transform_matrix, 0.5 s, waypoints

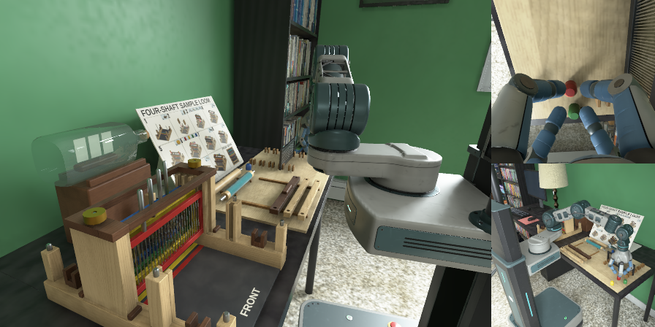R 267 -493 63, -1 0 -100, 52 -86 -1, 33, tips 0 -26 157, 26 0 158, 0 26 158, -26 0 157. Base. Camera 268 679 388, 23 -92 -33, -97 -25 2
matrix: 0.856 0.517 -0.008 0.267 0.517 -0.856 0.005 -0.493 -0.004 -0.008 -1.000 0.063; gripper: 0.033; thumb: 0.000 -0.026 0.157; index: 0.026 0.000 0.158; middle: 0.000 0.026 0.158; ring: -0.026 0.000 0.157
base: 0.000 0.000 0.000

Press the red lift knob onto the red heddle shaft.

matrix: 0.856 0.517 -0.007 0.266 0.517 -0.856 -0.002 -0.497 -0.007 -0.002 -1.000 0.063; thumb: 0.000 -0.026 0.158
